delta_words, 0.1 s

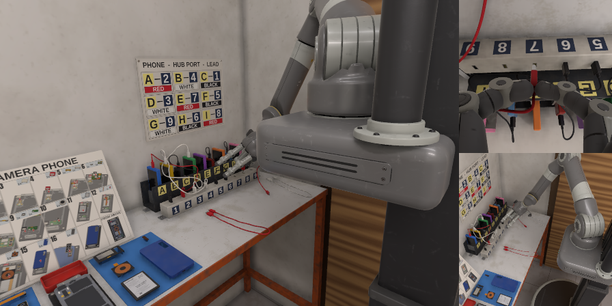R 41 380 1142, -44 80 40, -74 -7 -67, 1, tips 0 -15 158, 30 126 155, 0 9 160, -30 125 157. Base. Camera 1267, -1 27 96, 100 4 0

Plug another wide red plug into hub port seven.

R left 11 down 15 away 10 tipaway 0 close 1t500513492i500500500m500479486r500501498
